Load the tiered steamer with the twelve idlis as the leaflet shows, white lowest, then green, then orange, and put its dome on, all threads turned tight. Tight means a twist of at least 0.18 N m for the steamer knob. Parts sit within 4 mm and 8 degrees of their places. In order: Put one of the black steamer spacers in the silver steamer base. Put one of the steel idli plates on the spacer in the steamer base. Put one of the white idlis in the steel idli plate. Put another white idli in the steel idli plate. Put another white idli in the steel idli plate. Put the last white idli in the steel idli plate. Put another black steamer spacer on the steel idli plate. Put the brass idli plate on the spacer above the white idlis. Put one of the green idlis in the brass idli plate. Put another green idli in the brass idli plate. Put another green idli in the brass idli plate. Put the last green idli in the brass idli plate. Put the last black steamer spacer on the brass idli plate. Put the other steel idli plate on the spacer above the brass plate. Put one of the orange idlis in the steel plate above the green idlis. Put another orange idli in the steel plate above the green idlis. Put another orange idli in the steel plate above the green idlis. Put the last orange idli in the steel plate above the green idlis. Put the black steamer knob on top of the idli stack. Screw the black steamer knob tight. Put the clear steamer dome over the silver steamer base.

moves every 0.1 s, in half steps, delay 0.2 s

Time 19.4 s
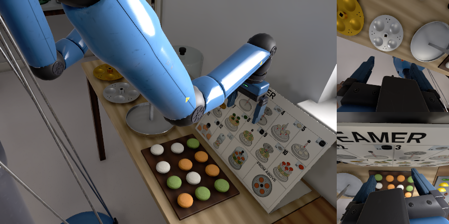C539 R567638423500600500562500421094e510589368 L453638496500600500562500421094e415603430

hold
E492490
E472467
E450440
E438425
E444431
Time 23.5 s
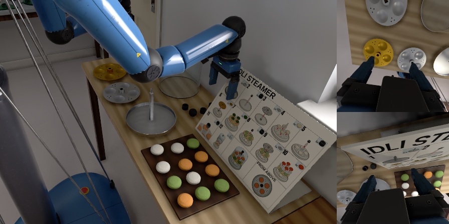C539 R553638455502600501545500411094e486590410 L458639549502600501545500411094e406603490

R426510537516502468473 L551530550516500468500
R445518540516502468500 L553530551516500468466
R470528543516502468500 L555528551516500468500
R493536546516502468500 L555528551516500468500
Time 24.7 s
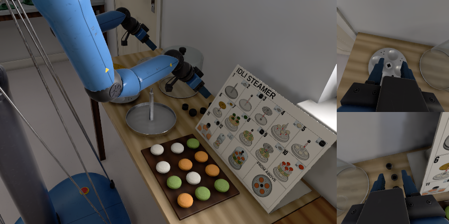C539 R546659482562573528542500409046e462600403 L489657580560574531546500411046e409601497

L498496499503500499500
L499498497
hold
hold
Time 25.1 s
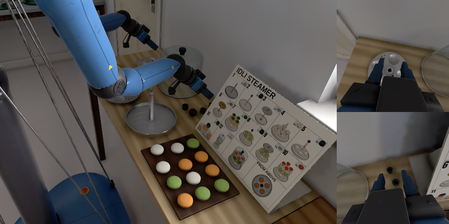C539 R549660483564571529541500409046e463600405 L490657582563571533546500411046e410601498

hold
R502500501
R502500501
hold
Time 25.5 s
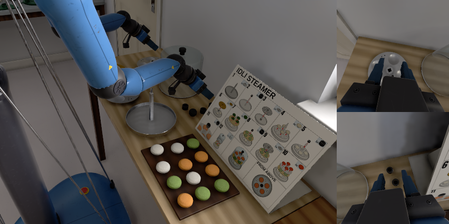C539 R549661483564571529541500409046e463600405 L491658582563571533546501411046e410601498

hold
R500504500 L500504500
R500516500e500518500 L500516500e500518500
R500532500e499536497 L500534500e500536500
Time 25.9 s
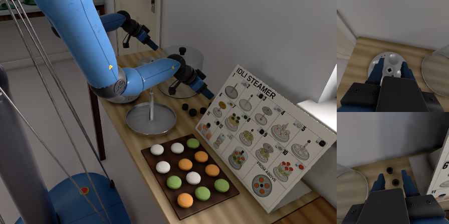C539 R549661483564571529541500409046e464599405 L491658582563571533546501411046e410601498

R500546500e500544500 L500546500e500544500
R502548501e502542501 L500548500e502542501
R500544500e500542500 L500544500e500542500
R498534499e497542496 L500534500e498542499
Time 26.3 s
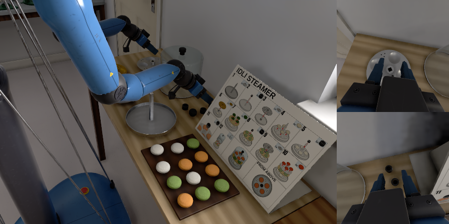C539 R549669483564571529541500409046e464608405 L491666582563571533546501411046e410609498

R498518499e497530496 L500516500e498528499
hold
hold
L498500499
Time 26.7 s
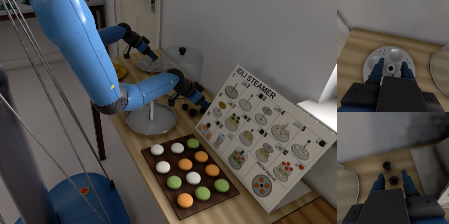C539 R549675483564571529541500409046e463614405 L491672582563571533546501411046e410616498

hold
hold
R500512500
R500528500 L500500500
